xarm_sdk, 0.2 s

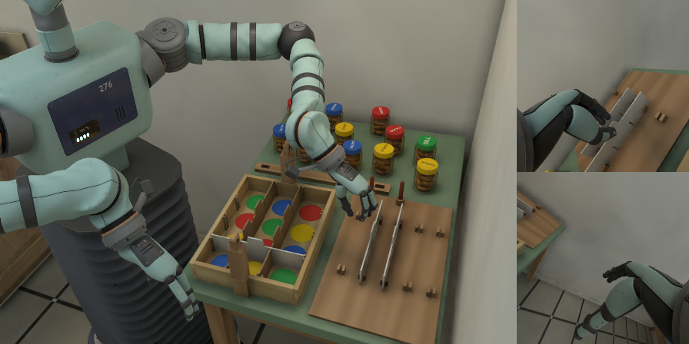R 508 -170 1038, -1 0 -100, 100 0 -1, 81, tips 13 -10 103, 18 89 104, 3 90 105. L 588 237 939, 12 1 -99, -99 -11 -13, 14, tips 13 -26 104, 17 -53 105, 4 -53 105. Base. Camera 949 -384 1624, -56 55 -62, 75 66 -9
right.set_servo_cartesian([507.8, -169.7, 1037.9, -179.7, 0.0, 90.0])
right.set_gripper_position(850)
right.move_thumb(12.6, -10.3, 103.3)
right.move_index(17.8, 89.0, 104.3)
right.move_middle(3.4, 89.6, 105.3)
left.set_servo_cartesian([587.9, 237.2, 939.4, -172.8, 0.0, -83.9])
left.set_gripper_position(148)
left.move_thumb(12.7, -26.0, 104.4)
left.move_index(17.5, -52.6, 105.5)
left.move_middle(3.6, -52.6, 105.3)
base.move(0.0, 0.0, 0.0)

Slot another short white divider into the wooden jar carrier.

right.set_servo_cartesian([507.8, -169.6, 1037.9, -179.6, -0.1, 90.0])
left.set_servo_cartesian([606.3, 254.7, 938.9, -172.4, 0.2, -74.6])
left.set_gripper_position(144)
left.move_thumb(12.7, -25.6, 104.5)
left.move_index(17.4, -52.7, 105.4)
left.move_middle(3.6, -52.7, 105.3)
base.move(0.1, 0.0, 0.0)
